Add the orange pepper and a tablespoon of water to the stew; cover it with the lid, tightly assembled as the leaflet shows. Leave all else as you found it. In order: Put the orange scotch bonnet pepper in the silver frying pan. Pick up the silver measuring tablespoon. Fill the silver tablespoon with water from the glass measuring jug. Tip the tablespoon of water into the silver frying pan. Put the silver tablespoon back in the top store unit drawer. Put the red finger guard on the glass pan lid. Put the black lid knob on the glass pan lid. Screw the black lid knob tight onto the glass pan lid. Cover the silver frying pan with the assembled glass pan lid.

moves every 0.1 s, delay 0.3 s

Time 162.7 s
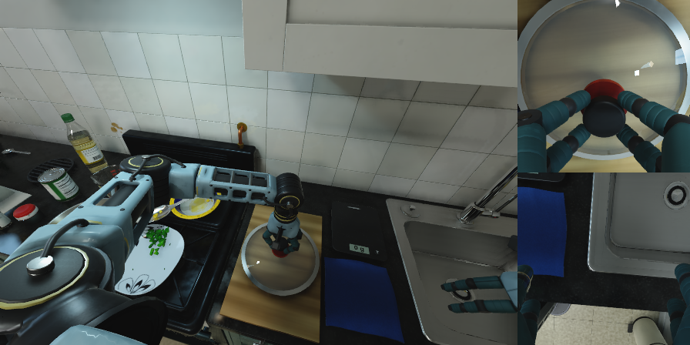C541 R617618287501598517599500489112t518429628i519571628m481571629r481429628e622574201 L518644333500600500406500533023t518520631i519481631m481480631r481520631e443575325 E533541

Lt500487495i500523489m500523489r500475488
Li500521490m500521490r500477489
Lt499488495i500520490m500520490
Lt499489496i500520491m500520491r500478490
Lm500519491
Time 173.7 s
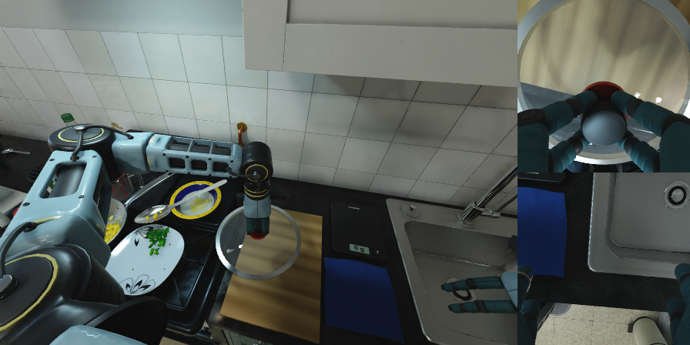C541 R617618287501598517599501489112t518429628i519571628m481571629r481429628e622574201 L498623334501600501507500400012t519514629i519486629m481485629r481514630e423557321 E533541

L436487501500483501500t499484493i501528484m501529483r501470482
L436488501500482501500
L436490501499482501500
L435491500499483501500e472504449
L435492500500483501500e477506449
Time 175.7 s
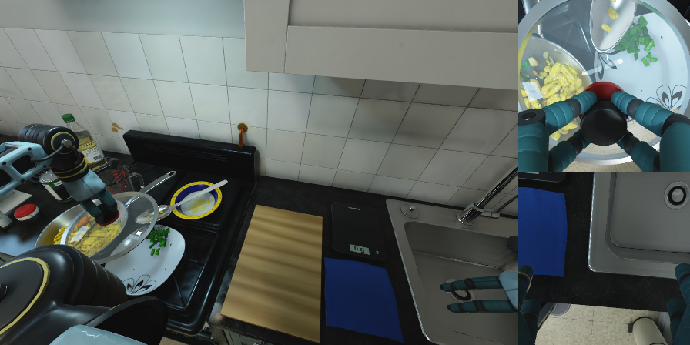C541 R618619287502598517599500489112t518429628i519571628m481571629r481429628e622575202 L391614336501600499586499450012t519514629i519486629m481485629r481514630e388559260 E533541

L445496499500486501500i501528485m501529483r501470482
L455497499500489502500i501527485m501529483r501470482
L472497499500493502500i501527485m501529483r501470482
Li501527485m501529483r501470482
L495497498i501528485m501529483r501470482
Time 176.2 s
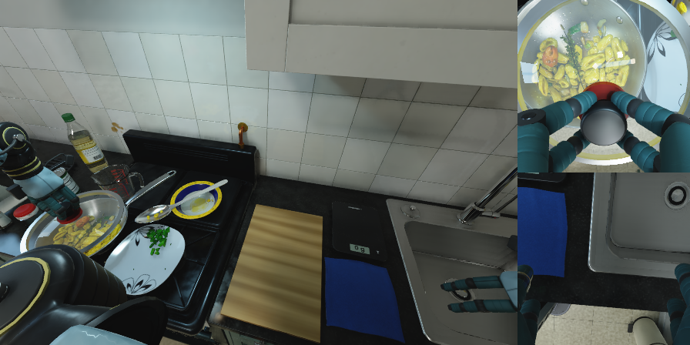C541 R618618287502598517599500489112t518429628i519571628m481571629r481429628e623574202 L368613336502600500595498468012t519514629i519486629m481485629r481514630e388558262 E533541

Li501528485m501529483r501470482
Li501527485m501529483r501470482
Li501527485m501529483r501470482
Li501527485m501529483r501470482
Li501528485m501529483r501470482
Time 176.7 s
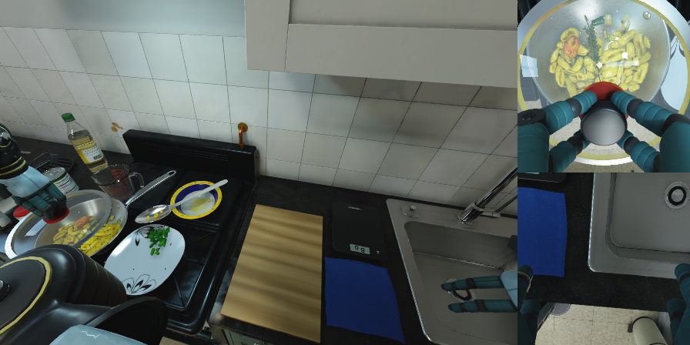C541 R618618287502598517599500489112t518429628i519571628m481571629r481429628e623574202 L361612336500600500597500474012t519514629i519486629m481485629r481514630e388558264 E533541

L502498498i501528485m501529483r501470482
Li501527484m501529482r501470481
Li502527484m501529482r501470481
Lt499484494i502527485m501529483r501470482
Li502527484m502529483r501470481
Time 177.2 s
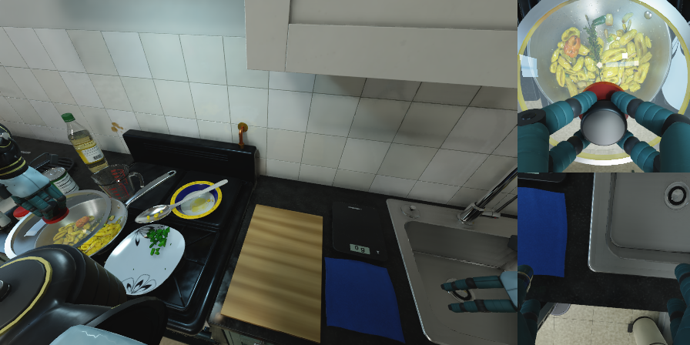C541 R618618287502598517599500489112t518429628i519571628m481571629r481429628e623574202 L361613336500600500597500474012t519514629i519486629m481485629r481514630e388558264 E533541

Li502527484m502529483r502470481
Lt499484493i502527484m502529483r502470481
Li502528484m502529483r502470481
L501501500i502528484m502529483r502470481
L501507504i502527484m502529483r502470481
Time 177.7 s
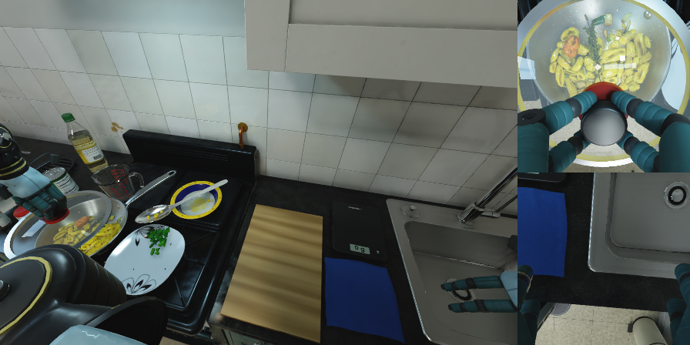C541 R618618287502598517599500489112t518429628i519571628m481571629r481429628e623574202 L361613336500600500597500474012t519514629i519486629m481486629r481514629e388558264 E533541

L501516510501500499500i502527484m502529483r502470481
L501524517i502527484m502529483r502470481
L501528518501500499500i502528484m502529483r502470481e503508523
L501528516i502528485m502529484r502470482e504509519
L501524510i502527485m502529484r502470482
